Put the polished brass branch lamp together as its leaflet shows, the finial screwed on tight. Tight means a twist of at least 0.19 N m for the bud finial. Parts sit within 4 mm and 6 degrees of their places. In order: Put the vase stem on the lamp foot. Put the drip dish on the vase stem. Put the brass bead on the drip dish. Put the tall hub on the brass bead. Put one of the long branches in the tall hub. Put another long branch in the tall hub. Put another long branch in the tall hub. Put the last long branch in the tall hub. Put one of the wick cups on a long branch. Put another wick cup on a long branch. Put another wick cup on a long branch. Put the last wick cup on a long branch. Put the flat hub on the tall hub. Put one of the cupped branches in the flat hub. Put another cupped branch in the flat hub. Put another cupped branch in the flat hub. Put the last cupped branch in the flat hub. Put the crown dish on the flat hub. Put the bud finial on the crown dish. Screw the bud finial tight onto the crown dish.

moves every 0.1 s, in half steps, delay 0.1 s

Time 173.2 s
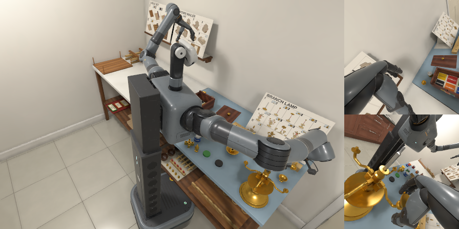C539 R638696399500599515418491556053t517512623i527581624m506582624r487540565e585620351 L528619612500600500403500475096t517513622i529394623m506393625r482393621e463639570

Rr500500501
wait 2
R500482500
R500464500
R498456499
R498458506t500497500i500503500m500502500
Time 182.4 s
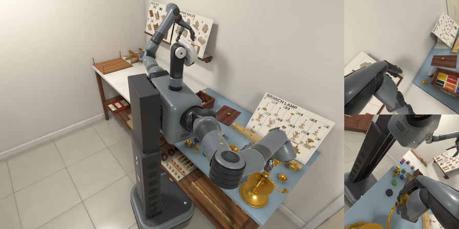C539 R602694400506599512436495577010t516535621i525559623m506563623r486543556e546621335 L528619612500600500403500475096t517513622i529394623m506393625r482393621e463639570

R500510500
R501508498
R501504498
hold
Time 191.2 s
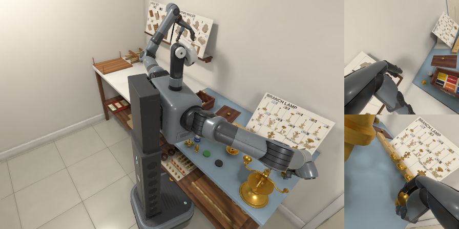C539 R667730406500600500536500593011t516533621i525564624m506558622r487542557e595629357 L528619612500600500403500475096t517513622i529394623m506393625r482393621e463639570

R462400470502464501500
R451392446503454500500
R446396427503448502500
R448404414502446504500
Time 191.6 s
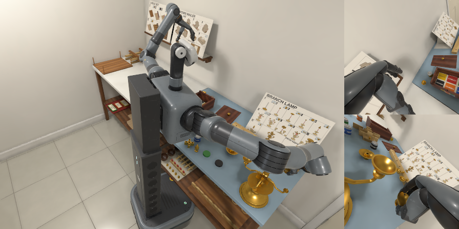C539 R659708398501600501509499600011t516533621i525564624m506558622r487542557e586623350 L528619612500600500403500475096t517513622i529394623m506393625r482393621e463639570

R456410407502446504500
R463418405502448504500
R465432409502452504500
R471470427500466503500
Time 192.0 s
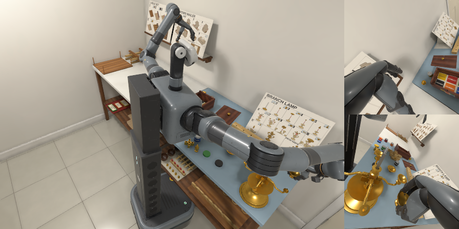C539 R649690378499600502471498596011t516533621i525564624m506558622r487542557e577619345 L528619612500600500403500475096t517513622i529394623m506393625r482393621e463639570

R481506447500480503500
R491516473500490503500
hold
R500500500t503521493i499483494m500492496r500501499
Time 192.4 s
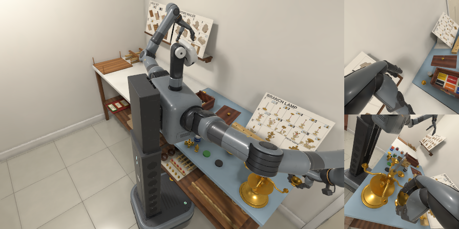C539 R645690369498600503459496591011t516533621i525564624m506558622r487542557e576619345 L528619612500600500403500475096t517513622i529394623m506393625r482393621e463639570

hold
R494500498
R480504487507500501500
R465508477516500500500
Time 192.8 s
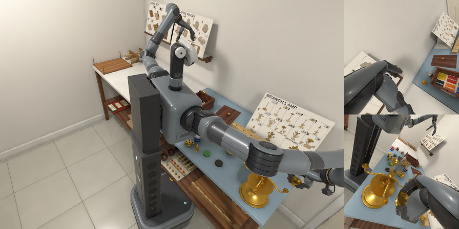C539 R645690369497600503458496591011t516533621i525563624m506558622r486543556e576619345 L528619612500600500403500475096t517513622i529394623m506393625r482393621e463639570

R465512477514500498500
R474514485511500499500
R488512493
R497508500
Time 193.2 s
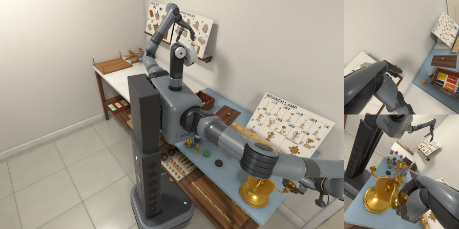C539 R638692365498599513459488590011t516533621i525563624m506558622r486543556e571618343 L528619612500600500403500475096t517513622i529394623m506393625r482393621e463639570

R500506503
R500506500
hold
hold
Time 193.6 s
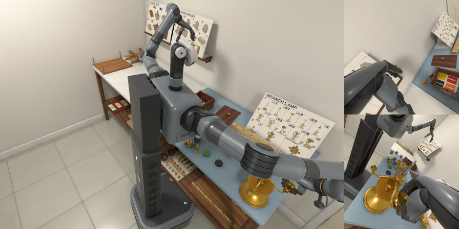C539 R638694365498599513458487590011t516533621i525563624m506558622r486543556e572618343 L528619612500600500403500475096t517513622i529394623m506393625r482393621e463639570

hold
hold
R499504502
R497508500
R497510500
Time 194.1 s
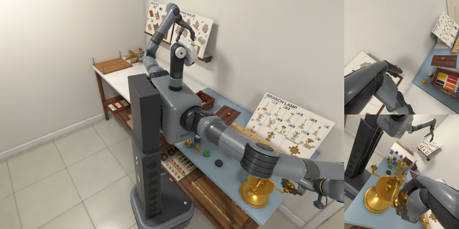C539 R638695365498599513458488590011t516533621i525563623m506557622r486543556e572618343 L528619612500600500403500475096t517513622i529394623m506393625r482393621e463639570

R499508502
R499504502
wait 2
R499500502t503516495i499487496m500495497
Rt501505499i500496499m500498499
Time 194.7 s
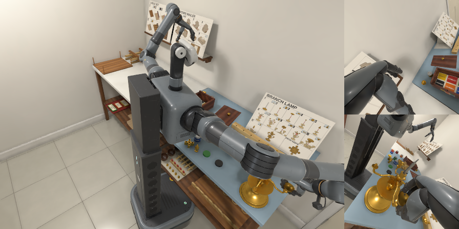C539 R638696365498599513458488590011t516532621i525563624m506557622r486543556e572619343 L528619612500600500403500475096t517513622i529394623m506393625r482393621e463639570

Rt500499500i500501500m500501500
Rt500499500i500501500m500502500
Rt500499500i500501500m500502500
Rt500499500i500502500m500503500
Rt500495500i501506500m500508501r500499502
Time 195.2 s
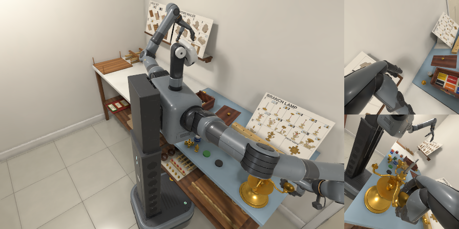C539 R638696365498599513458487590016t516530622i525565624m506559622r486543556e572619343 L528619612500600500403500475096t517513622i529394623m506393625r482393621e463639570

Rt501486501i501514501m500515502r500499505
Rt501482501i502516501m500519502r500499505
Rt501487501i501510500r500499505
Rm500508501r500499505
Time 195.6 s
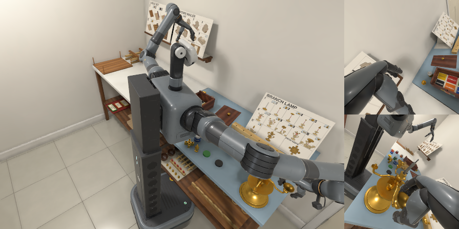C539 R638696365498599513458487590043t516517623i526578625m506574624r487542560e572619343 L528619612500600500403500475096t517513622i529394623m506393625r482393621e463639570

Ri500501500r500499504
Rr500499503
hold
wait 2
R500482500
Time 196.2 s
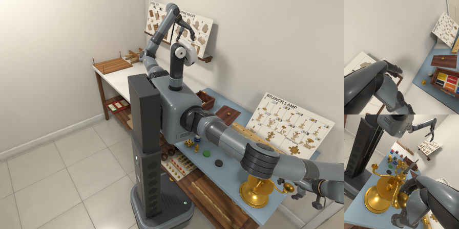C539 R638696365498599513458487590055t517511623i527583625m506582625r487540566e572619343 L528619612500600500403500475096t517513622i529394623m506393625r482393621e463639570

R500464500
R498456499
R503458502500504500500t500498501i500502500m500503500
R531464522500518500500
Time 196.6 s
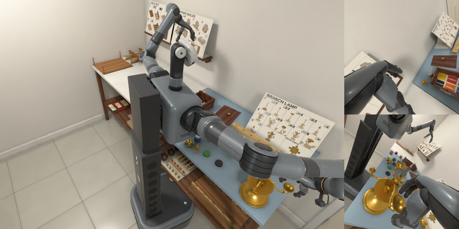C539 R638691365498599513458488590055t517511623i527583625m506582625r487540566e570618342 L528619612500600500403500475096t517513622i529394623m506393625r482393621e463639570

R559476544497532500500t500498500i500502500
R581498561497542500500
R593520573496548499500
R593536579494552501500
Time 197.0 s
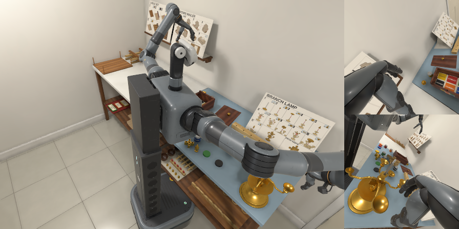C539 R646685371500599512474489596059t517509624i527585625m506585625r487540566e574618344 L528619612500600500403500475096t517513622i529394623m506393625r482393621e463639570

R588544579494552501500e545510527
R582546574496550499500
R575544567497546498500
R562542554497538500500
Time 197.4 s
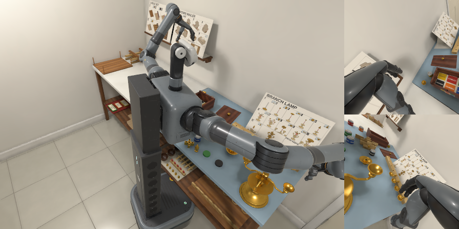C539 R666692387502600507511493599060t517508623i527585625m506585625r487540566e584621350 L528619612500600500403500475096t517513622i529394623m506393625r482393621e463639570

R549532541498530499500
R528520522498518499500
hold
hold
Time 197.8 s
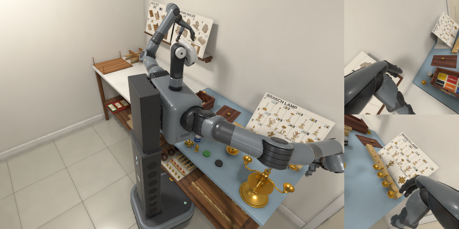C539 R679700398503600505537495593060t517508623i527585625m506585625r487540566e591623354 L528619612500600500403500475096t517513622i529394623m506393625r482393621e463639570

hold
hold
hold
R500502500
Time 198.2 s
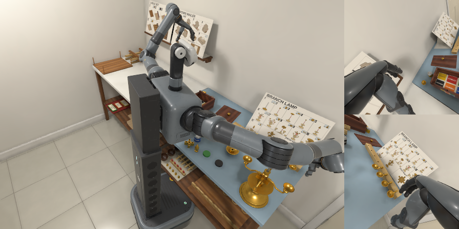C539 R679700398503600504537495593060t517508623i527585625m506585625r487540566e591623354 L528619612500600500403500475096t517513622i529394623m506393625r482393621e463639570

R500502500
R500502500
hold
hold
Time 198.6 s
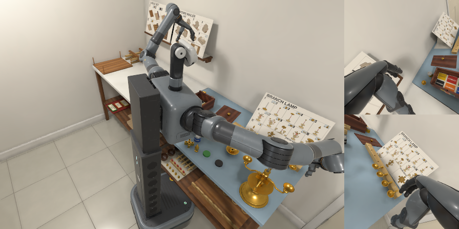C539 R679701398503600504537495593060t517508623i527585625m506585625r487540566e591624354 L528619612500600500403500475096t517513622i529394623m506393625r482393621e463639570

hold
B498500504
B491500514
B482500528
R493494502 L488498499 B473499539
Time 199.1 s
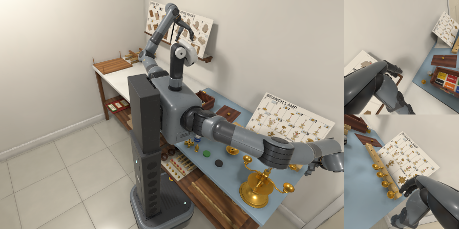C539 R679702401503600504535495593060t517508623i527585625m506585625r487540566e591624356 L524619612499600500404499473096t517513622i529394623m506393625r482393621e459639569

R492492501 L486498499 B465499547
B459499555
R498500499 B455498563
L498498496 B453498570
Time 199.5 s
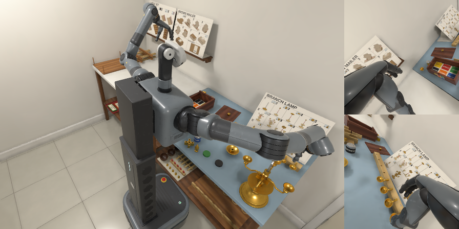C539 R671701423502600505520495598060t517508623i527585625m506585625r487540566e592624364 L484619607500600500409500459096t517513622i529394623m506393625r482393621e428639554

B453498571
B455498568
L501498498 B460498563
B465499554
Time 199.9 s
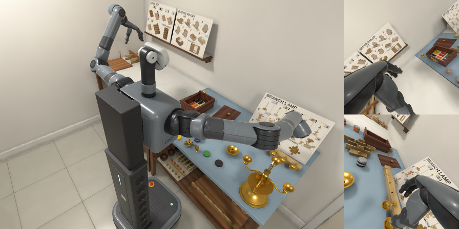C539 R654701449501600505499495600060t517508623i527585625m506585625r487540566e590624375 L432619589500600500420500440096t517513622i529394623m506393625r482393621e389640526

B472499541
R506504499500500500500 L508500503 B481500528
L508500503 B491500514
R506504499 L509502507 B499500508
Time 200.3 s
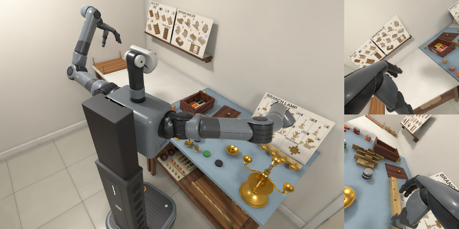C539 R642701463501600506486495599060t517508623i527585625m506585625r487540566e587624382 L404619573500600500428500431096t517513622i529394623m506393625r482393621e368639504

B506500515
R503502502 L503502502 B511500531
R498498506 B516501547
L493502502 B520501559
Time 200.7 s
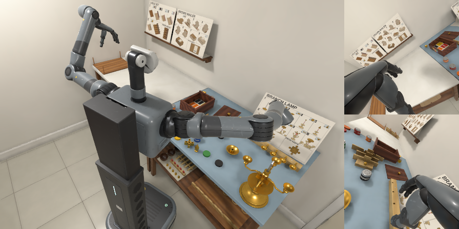C539 R641701471501600506482494598060t517508623i527585625m506585625r487540566e589624387 L399619572500600500431500428096t517513622i529394623m506393625r482393621e366639502

R495498506 L493502502 B524502567
B527502572
R500502503 B528502577
L500500500 B529503578
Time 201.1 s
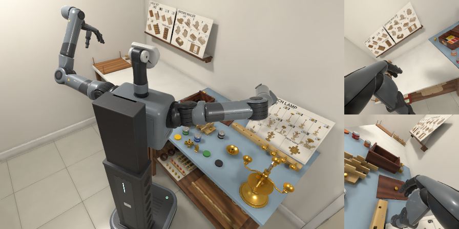C539 R631701512500600506464495593060t517508623i527585625m506585625r487540566e596624420 L375619566500600500445500416096t517513622i529394623m506393625r482393621e356639492

B529503578
B527503573
B524502565
L501498498 B521502555
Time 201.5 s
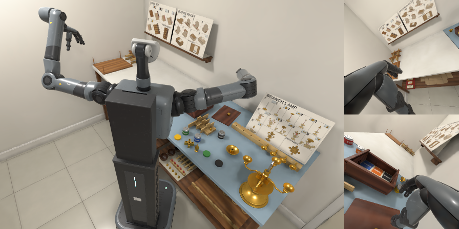C539 R610701559498600505444495583060t517508623i527585625m506585625r487540566e597624461 L348619554500600500466500406096t517513622i529394623m506393625r482393621e346640477

R504500495 B518502544
B513501531
R502500497 L503500500 B507501517
R504498495 L503500500
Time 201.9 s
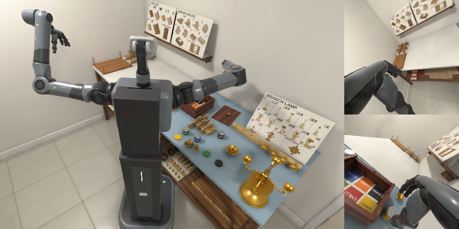C539 R592701586498600505433495574060t517508623i527585625m506585625r487540566e593624487 L333619544500600500479500402096t517513622i529394623m506393625r482393621e342639467

hold
L502496497
hold
hold
